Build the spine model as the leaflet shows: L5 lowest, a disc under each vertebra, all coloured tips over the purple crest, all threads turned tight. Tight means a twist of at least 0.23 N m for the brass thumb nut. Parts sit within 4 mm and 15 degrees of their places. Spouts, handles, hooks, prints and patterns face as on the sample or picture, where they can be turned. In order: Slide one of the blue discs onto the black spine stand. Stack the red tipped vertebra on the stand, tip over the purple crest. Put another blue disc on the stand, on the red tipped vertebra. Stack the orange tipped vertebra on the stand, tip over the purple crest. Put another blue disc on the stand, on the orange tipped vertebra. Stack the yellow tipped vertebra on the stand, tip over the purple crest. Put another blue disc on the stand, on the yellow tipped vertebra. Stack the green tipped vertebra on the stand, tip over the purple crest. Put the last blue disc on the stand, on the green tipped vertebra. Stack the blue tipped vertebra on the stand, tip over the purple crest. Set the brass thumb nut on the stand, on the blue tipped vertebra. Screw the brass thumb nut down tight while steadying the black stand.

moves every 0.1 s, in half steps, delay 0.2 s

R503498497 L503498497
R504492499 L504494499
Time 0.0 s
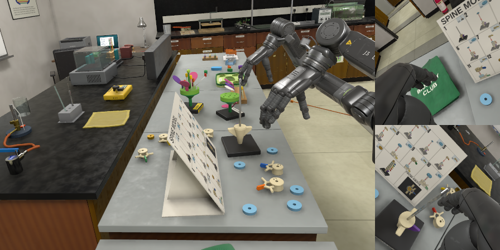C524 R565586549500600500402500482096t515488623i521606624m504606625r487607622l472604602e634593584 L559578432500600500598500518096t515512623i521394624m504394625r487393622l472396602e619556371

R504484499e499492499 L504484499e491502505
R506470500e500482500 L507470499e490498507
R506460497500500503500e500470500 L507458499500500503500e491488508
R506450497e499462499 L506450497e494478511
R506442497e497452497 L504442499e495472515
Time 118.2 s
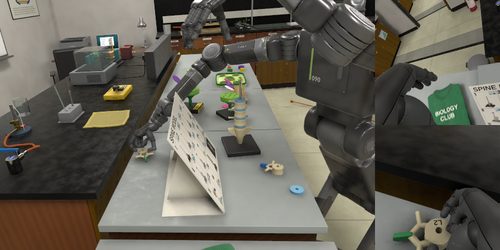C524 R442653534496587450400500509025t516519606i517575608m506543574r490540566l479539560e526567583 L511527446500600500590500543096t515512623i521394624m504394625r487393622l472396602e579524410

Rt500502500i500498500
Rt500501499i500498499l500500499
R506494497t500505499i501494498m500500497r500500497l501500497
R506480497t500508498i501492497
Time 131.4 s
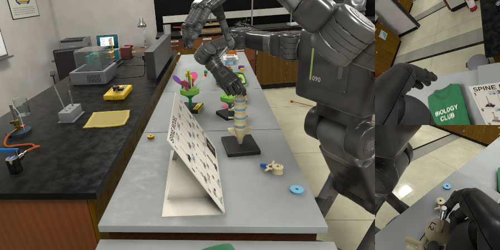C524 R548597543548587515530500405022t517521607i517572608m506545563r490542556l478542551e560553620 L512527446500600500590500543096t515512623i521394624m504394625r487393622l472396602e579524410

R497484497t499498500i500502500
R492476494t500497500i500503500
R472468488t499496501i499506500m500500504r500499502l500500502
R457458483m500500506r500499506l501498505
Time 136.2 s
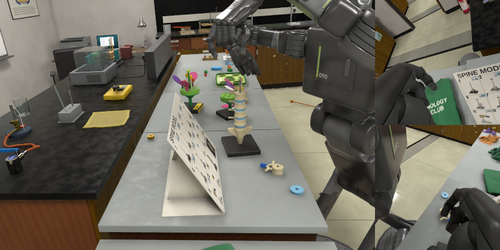C524 R561581552550586502506499400031t516515607i516579608m506544574r490540566l478539559e581553633 L528542455498600504592501538045t515496625i515417617m506456574r490460566l479461560e595528404

R438544574501532501500 L552604503514514503500t500495493i500502496
R437544573503532500500 L552604503514516503500t500496493
R438544571503532500500 L554606502514516503500t500496492
R443540564501526501500e510496502 L552604500514516503500t500496496i500501500e545594458
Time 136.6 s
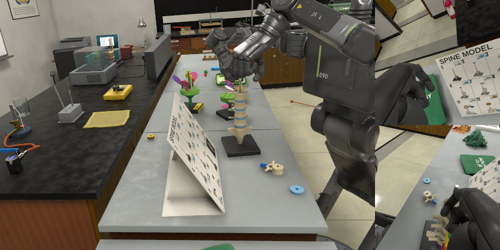C524 R549591567550586492484500401031t516515607i516579608m506544574r490540566l478539559e591553636 L538564456496599513596500529037t516490617i515420611m506456574r490460566l479461560e604541392

R448538559501522501500e503504500 L552604500517514503500t500493501i501507499m500500498r500500498l500500499e554592461
R459530547501516501500 L552604503517516503500t500500498i499500500m500500499r500499500l501500500
R472518532500510500500 L552606503515516502500i500498500m500500501
R487508515 L552604503515516502500m500500501r500500501
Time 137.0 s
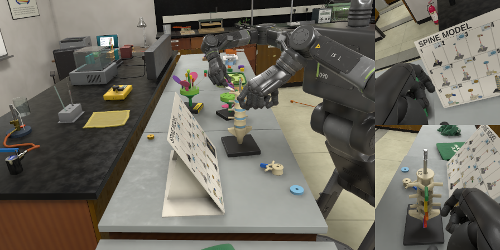C524 R538599579548586484468500405031t516515607i516579608m506544574r490540566l478539559e592553636 L549585457495597525598500519029t516484613i516424610m506456573r490460565l479461559e615559383

R496502504 L551606502517516501500
L551604502517516501500t500500499i500499500
L551604502514514500500e580550486
L552606503514514500500e577542491
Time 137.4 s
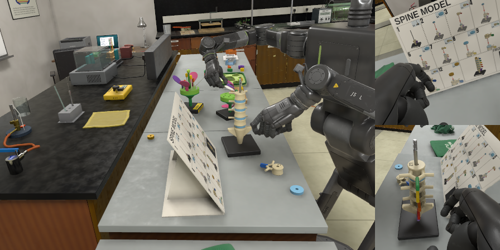C524 R536600581547586483466500406031t516515607i516579608m506544574r490540566l478539559e591553636 L559607459497593536600500508034t516487610i516420610m506456574r490460566l479461560e631574379

L552604503514514500500e574538497
L551604502514512500500e569534501
L551604502513512499500
L548600502510510499500
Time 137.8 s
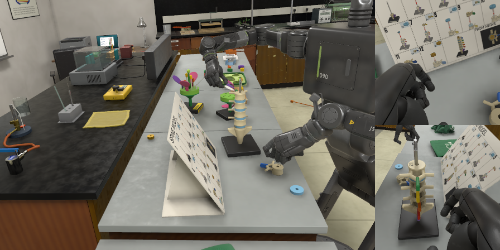C524 R536600581547586483466500406031t516515607i516579608m506544574r490540566l478539559e591553636 L570628461501589545600500498034t516487609i516419610m506456574r490460566l479461560e646582378

L548594502508508500500
L540574501506506500500
L528550501
L514526498
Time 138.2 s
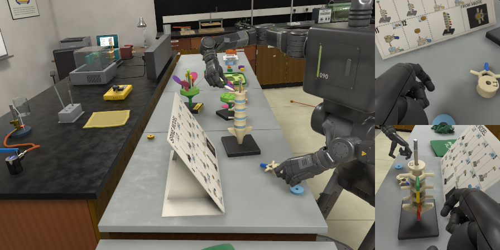C524 R536600581547586483466500406031t516515607i516579608m506544574r490540566l478539559e591553636 L580647462504587550600500492034t516487609i516419610m506456574r490460566l479461560e655587380

hold
hold
hold
hold
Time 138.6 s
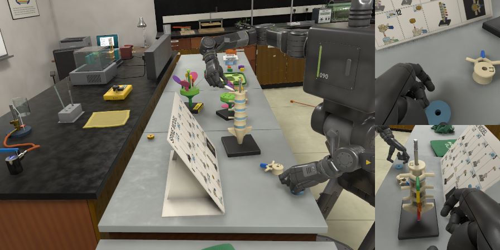C524 R536600581547586483466500406031t516515607i516579608m506544574r490540566l478539559e591553636 L581650462504587550600500491034t516487609i516419610m506456574r490460566l479461560e656588380

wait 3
L500512497
L500526497
L501536499
L501534499
L500520500
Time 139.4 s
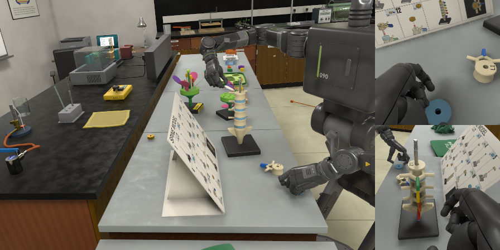C524 R536600581547586483466500406031t516515607i516579608m506544574r490540566l478539559e591553636 L581654462504587550600500491034t516487609i516419610m506456574r490460566l479461560e656590381

hold
hold
hold
L500502497t501494497i501505497
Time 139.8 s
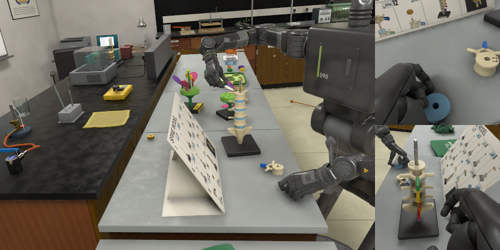C524 R536600581547586483466500406031t516515607i516579608m506544574r490540566l478539559e591553636 L582657462504587550600500491034t516487609i516419610m506456574r490460566l479461560e656592382

L500504497
Li500504498
Lt500496499i500505499
Lt500496500i500505500
Lt500501500i500501500
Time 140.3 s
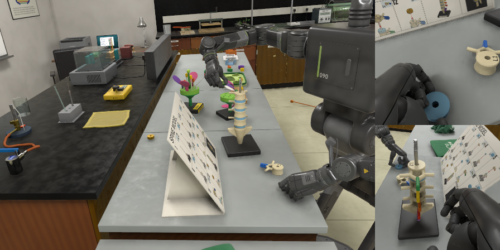C524 R536600581547586483466500406031t516515607i516579608m506544574r490540566l478539559e591553636 L582658462504587550600500491025t516481606i516425608m506456574r490460566l479461560e656592382

Lt500498499i500502499m500500499r500500499l500500499
L500496497t500495499i501505498m500500497r500500497l500500497
L500484497t500493499i501506498
L497466500t501494499m500500497r500500497l501500497
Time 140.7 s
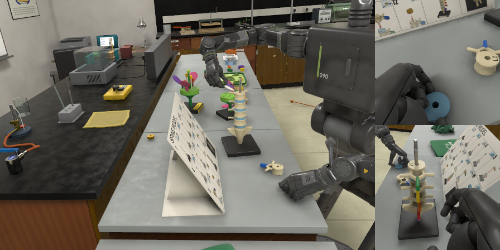C524 R536600581547586483466500406031t516515607i516579608m506544574r490540566l478539559e591553636 L582658462504587550600500491024t516480606i516426607m506456573r490460565l479461558e656592382

L491440508t501493498i501507498m500500497r500500497
L482420519500504500500m500500497r500500497l500500498e469474488
L469410537500506500500m500500497r500500497l500500498
L457414554501510499500m500500497r500500497l500500498
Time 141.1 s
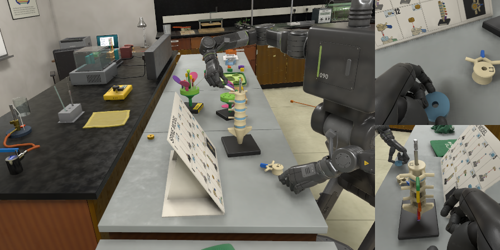C524 R536600581547586483466500406031t516515607i516579608m506544574r490540566l478539559e591553636 L580647464504587550600500491023t516479606i517427607m506456569r490460561l479461555e654588380

L450416563501510499500
L445418565500512500500t501494499m500500497r500499498l500499498
L447418566500512500500
L448418565501512501500e391476530
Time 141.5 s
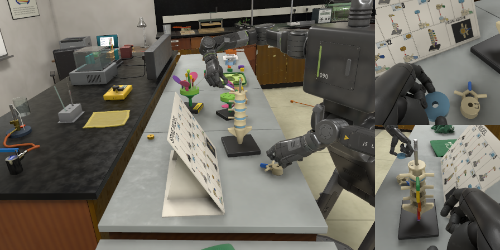C524 R536600581547586483466500406031t516515607i516579608m506544574r490540566l478539559e591553636 L571630476508587549599500484023t517479606i517427607m506456566r491460558l479460553e636588383

L447418566501512501500m500499498r499499499l500499499e391468536
L448418565500514500500
L447418566500514500500
L447418566501514501500r500499499l500499499
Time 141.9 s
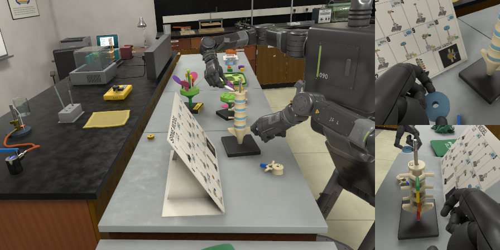C524 R536600581547586483466500406031t516515607i516579608m506544574r490540566l478539559e591553636 L560613490513587548597500475023t517479606i517427607m506455563r490459557l478459551e614582390

L448418565501512501500
L450418566501512501500
L450416566500510500500
L448418565500510500500
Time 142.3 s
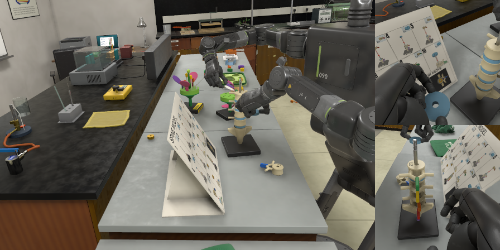C524 R536600581547586483466500406031t516515607i516579608m506544574r490540566l478539559e591553636 L549597504517587547594500466023t517479606i517427607m506455563r490458556l478458551e596573401

L451422562501510501500
L457430557501508501500
L467444541501506501500
L478462526e477468537
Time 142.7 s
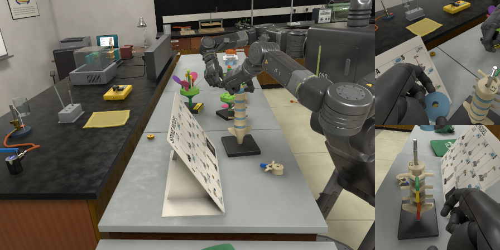C524 R536600581547586483466500406031t516515607i516579608m506544574r490540566l478539559e591553636 L539581517520587546591500459023t517479606i517427607m506455563r490458556l478458551e584563415

L491482511
L499492501500500500500
hold
hold
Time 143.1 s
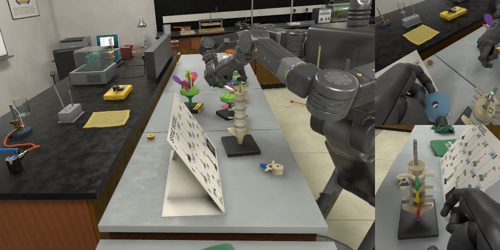C524 R536600581547586483466500406031t516515607i516579608m506544574r490540566l478539559e591553636 L536576521521587545591500458023t517479606i517427607m506455563r490458556l478458551e581559419

hold
hold
hold
L504500499
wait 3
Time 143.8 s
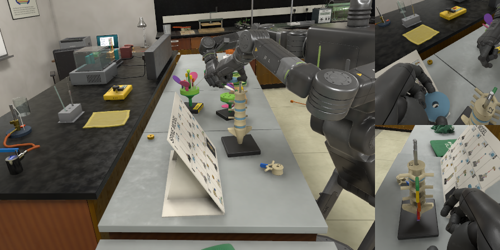C524 R536600581547586483466500406031t516515607i516579608m506544574r490540566l478539559e591553636 L536577521521587545591500458023t517479606i517427607m506455563r490458556l478458551e581559419

L509498513
L519500532
L527502549
L529502555
L527502549e486478532
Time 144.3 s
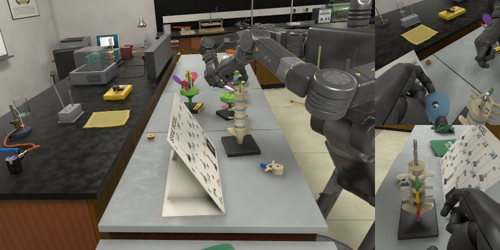C524 R536600581547586483466500406031t516515607i516579608m506544574r490540566l478539559e591553636 L538577525521587545591500458023t517479606i517427607m506455563r490458556l478458551e580559423

L523502539e489466527
L513500520e494474517
Le497490508
hold
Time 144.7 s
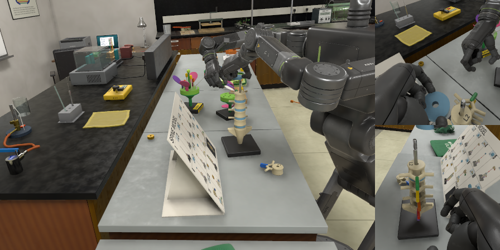C524 R536600581547586483466500406031t516515607i516579608m506544574r490540566l478539559e591553636 L543578535521587545591500458023t517479606i517427607m506455563r490458556l478458551e578554428

hold
hold
hold
L509500516e495480513
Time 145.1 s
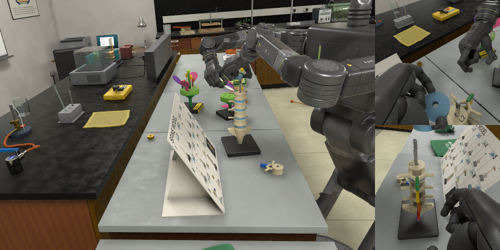C524 R536600581547586483466500406031t516515607i516579608m506544574r490540566l478539559e591553636 L543578535521587546591500458023t517479606i517427607m506455563r490458556l478458551e578554427

L517502533e492464527
L521502543e492454532
L518502540e493456534
L512506524e496468523
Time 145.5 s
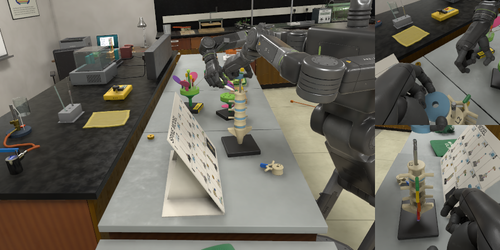C524 R536600581547586483466500406031t516515607i516579608m506544574r490540566l478539559e591553636 L546578541521587546591500458023t517479606i517427607m506455563r490458556l478458551e577548431

L505508506e500478511
L502512496e501482504
L500514494e500490506
L500512497e498498507
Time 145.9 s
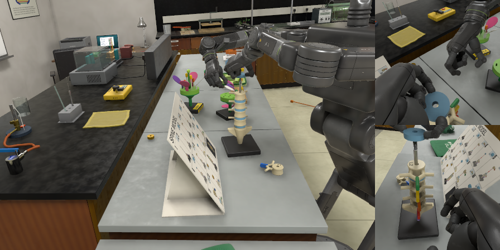C524 R536600581547586483466500406031t516515607i516579608m506544574r490540566l478539559e591553636 L547580544521587545591500458023t517479606i517427607m506455563r490458556l478458551e577543433

L501510499e498502504
L501506499
hold
hold
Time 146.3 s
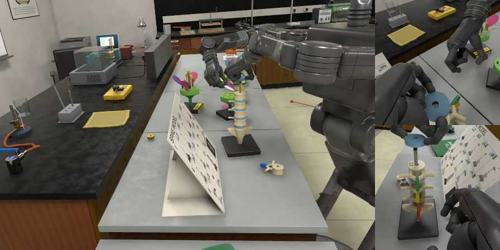C524 R536600581547586483466500406031t516515607i516579608m506544574r490540566l478539559e591553636 L547583544521586546591500458023t517479606i517427607m506455563r490458556l478458551e577543433

hold
hold
L501504499
L501510499
L501514499
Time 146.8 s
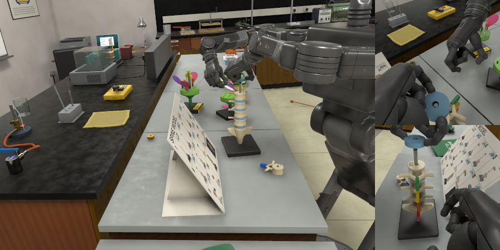C524 R536600581547586483466500406031t516515607i516579608m506544574r490540566l478539559e591553636 L547583544521587545591500458023t517479606i517427607m506455563r490458556l478458551e577543433

L501514499
L501514499
L501510499
L500506497
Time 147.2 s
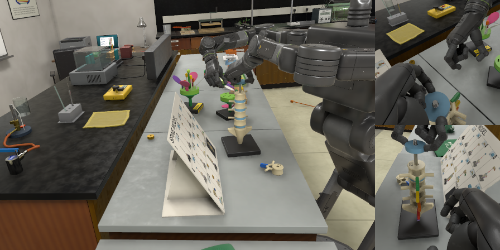C524 R536600581547586483466500406031t516515607i516579608m506544574r490540566l478539559e591553636 L547586544521587545591500458023t517479606i517427607m506455563r490458556l478458551e576545433

hold
hold
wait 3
L500496497
hold
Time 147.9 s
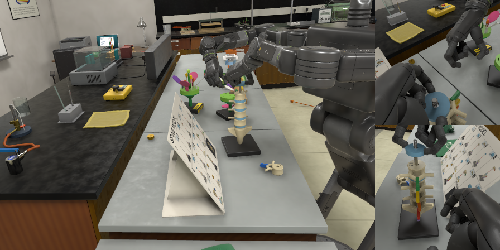C524 R536600581547586483466500406031t516515607i516579608m506544574r490540566l478539559e591553636 L547587544521587545591500458023t517480606i517427607m506455563r490458556l478458551e576546433

hold
hold
L501516499
L503532497
L503542497
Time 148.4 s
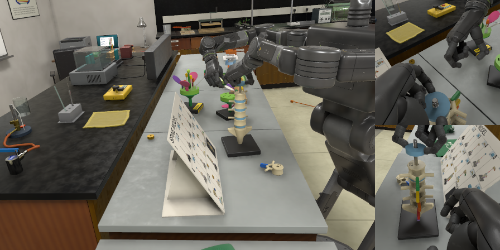C524 R536600581547586483466500406031t516515607i516579608m506544574r490540566l478539559e591553636 L547587544521587546591500458023t517480606i517427607m506455563r490458556l478458551e576546433

L501536499
L501524499
hold
hold
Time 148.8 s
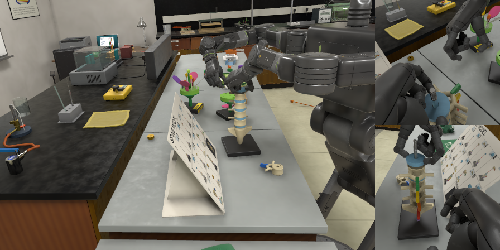C524 R536600581547586483466500406031t516515607i516579608m506544574r490540566l478539559e591553636 L547595544521587545591500458023t517480606i517427607m506455563r490458556l478458551e576551433

Lt500495499i501505499r500499500
L500496497t500498500i500502500
Lt500501500i500499500r500501500
L500492497t500502500r500501500
L499484493t500502500i500499500
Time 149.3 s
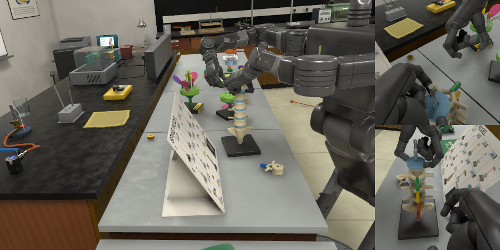C524 R536600581547586483466500406031t516515607i516579608m506544574r490540566l478539559e591553636 L547595544521587545591500458024t517480607i517426608m506455563r490457556l478458551e576551433

L496474484t498502500i500498500
L486468461t499505502i499495502m500500502r500500501l500501501e509476472
L481470438500498500500t499504502m500501506r500501504l501503503
L493500422500490500500m500502507l501502505
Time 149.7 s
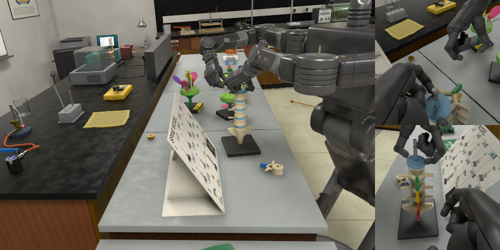C524 R536600581547586483466500406031t516515607i516579608m506544574r490540566l478539559e591553636 L546592542521587545591500458028t516483607i516424608m506455563r490458556l478458551e577548430

L514538418500482500500m500501507r500501506l500501503
L534566425500474500500m500500505l500499504
L543576435500470500500m500499504r500500504l500500503
L547580439500466500500r500500502
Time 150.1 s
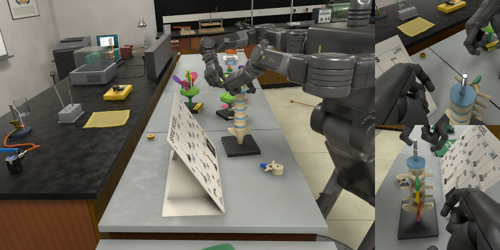C524 R536600581547586483466500406031t516515607i516579608m506544574r490540566l478539559e591553636 L546595527517587547594500466032t516486609i516421609m506457571r490460562l478460555e582551417

L547576442500464500500m500500501r500500502l500500502
L547574442500462500500e529574470
L544572442500462500500l501500501e532572476
L546574441500462500500l501501501e538576479
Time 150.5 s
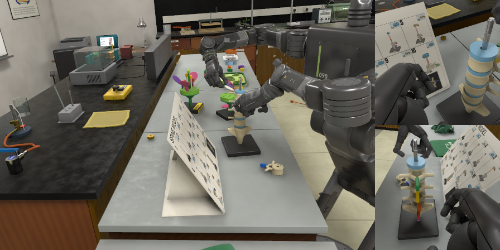C524 R536600581547586483466500406031t516515607i516579608m506544574r490540566l478539559e591553636 L555611515505586550599500490033t516486609i516420609m506456574r490460565l478460558e589567408

L546576441499464499500e543578482
L546580441499466499500e550578481
L544578442500468500500e554572482
L542574445500472500500e556562481
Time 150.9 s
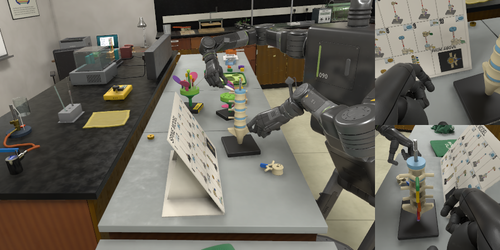C524 R536600581547586483466500406031t516515607i516579608m506544574r490540566l478539559e591553636 L564626503492586550599500516032t516486609i516420609m506457574r490460566l479461560e598582403

L533568450500478500500e552550482
L523554463500488500500e540530484
L514538476
L505518487
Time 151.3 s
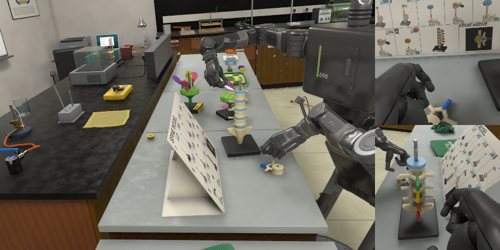C524 R536600581547586483466500406031t516515607i516579608m506544574r490540566l478539559e591553636 L572642492483586548594500534032t516486609i516420609m506457574r490460566l479461560e609593399

hold
L500500497
hold
hold
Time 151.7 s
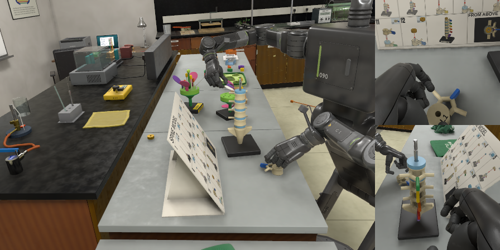C524 R536600581547586483466500406031t516515607i516579608m506544574r490540566l478539559e591553636 L573645491483586547594500534032t516486609i516420609m506457574r490460566l479461560e611593398

L501510499
L501520499
L501528499
L499528499
L501526499e501510507
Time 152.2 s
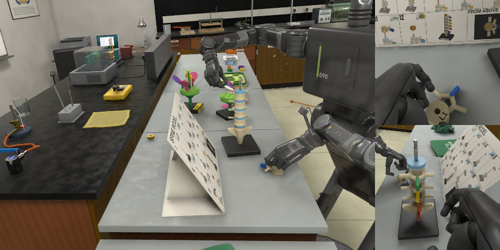C524 R536600581547586483466500406031t516515607i516579608m506544574r490540566l478539559e591553636 L573648491483586547594500534032t516486609i516420609m506457574r490460566l479461560e612595399

L501522499
L501514499
hold
hold
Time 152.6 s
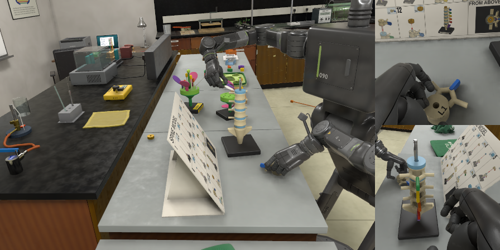C524 R536600581547586483466500406031t516515607i516579608m506544574r490540566l478539559e591553636 L573653491483586547594500534032t516486609i516420609m506457574r490460566l479461560e613597399

hold
L499498499t501495498i501505498
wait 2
Lt500496499i500505500
Lt500496500i500505500
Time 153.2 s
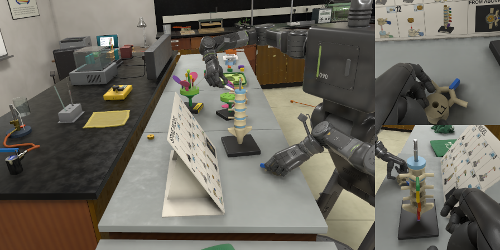C524 R536600581547586483466500406031t516515607i516579608m506544574r490540566l478539559e591553636 L573653491483586547594500534026t517482607i516425608m506457574r490460566l479461560e613597400

Li500505500
Lt500501500i500501500
Lt500499499i501503499m500500499l500500499
Lt500495498i501506497m500500497r500500497l500500497
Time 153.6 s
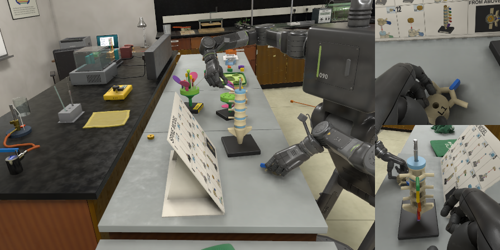C524 R536600581547586483466500406031t516515607i516579608m506544574r490540566l478539559e591553636 L573653491483586547594500534022t516480607i517429608m506457574r490460566l479461560e613597400

L500496497t500492498i501508497
L500484497m500500497r500500497l501500497
L499468499t501491498i502509498m500500497r500500497l501499497
L493444501500502500500m500500497r500500497e477472496
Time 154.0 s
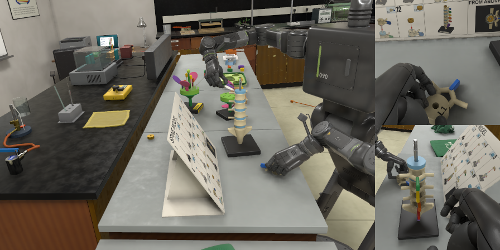C524 R536600581547586483466500406031t516515607i516579608m506544574r490540566l478539559e591553636 L573652491483586547594500534020t516478606i517430607m506456571r490460563l479461557e613597399

L484422504500506500500i501510497m500500497r500500497l500500498e465452495
L466408510500514500500m500500497r500500497l500500498e455434496
L451408515500520500500e452422495
L440406521500524500500m500500497r499499498l500499498e450412500
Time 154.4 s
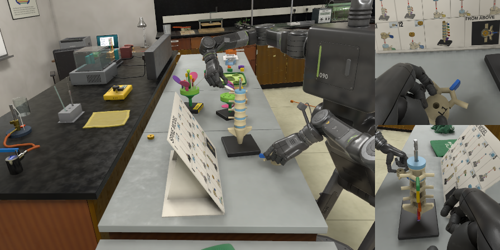C524 R536600581547586483466500406031t516515607i516579608m506544574r490540566l478539559e591553636 L570638492485586548595500530020t517478607i517430608m506456567r491460559l479460553e607588398

L437408520500526500500e456408503
L438408525500528500500e460406504
L441408528500528500500m500499498r500499499l500499499e464404509
L445406535500530500500e465406519
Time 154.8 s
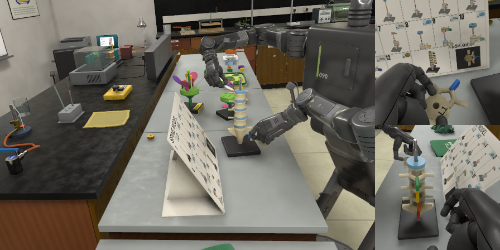C524 R536600581547586483466500406031t516515607i516579608m506544574r490540566l478539559e591553636 L557620497494587549599500512020t517478607i517430608m506456564r490459557l479459552e598570398

L449408542500530500500e466414529
Re500500500 L456412549503530500500r500498499e468418536
L460414557503530500500
L467416564500530500500
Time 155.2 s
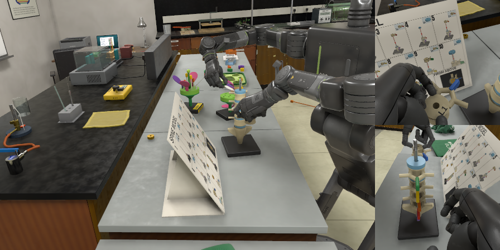C524 R536600581548586483466500406031t516515607i516579608m506544574r490540566l478539559e591553636 L547601506505587550600500491020t517478607i517430608m506455562r490458556l478458551e591551403

L473420571500528500500
L482422577500526500500
L489428582500526500500
L493436580501522501500
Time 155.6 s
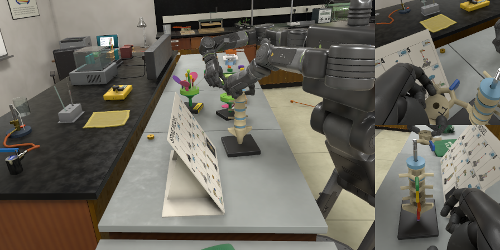C524 R536600581547586483466500406031t516515607i516579608m506544574r490540566l478539559e591553636 L541583523516587547595500469020t517478607i517430608m506455562r490457556l478458551e585539415

L497446573501518501500
L499460555501512501500
L502472537500506500500
L501486516501502499500
